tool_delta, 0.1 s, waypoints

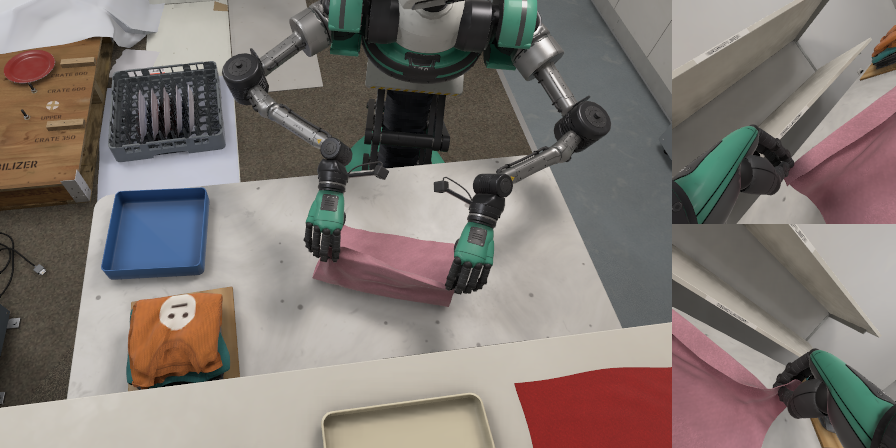R 6 976 536, -6 89 -45, -13 -45 -88, 0, tips 15 51 120, 25 54 125, 4 56 125, -12 51 122, -28 53 109. L 267 977 468, -15 89 -42, 31 45 84, 0, tips 15 -53 119, 23 -55 125, 4 -55 124, -12 -52 122, -28 -54 109. Base. Camera 1093, 1 85 53, 100 -2 0

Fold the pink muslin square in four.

R504474491497499501500t504517489i495485493m500494497r500500500l500501500 L502527491503500501500t503485491i497513493m501506498r500499500l500499500 B500500500
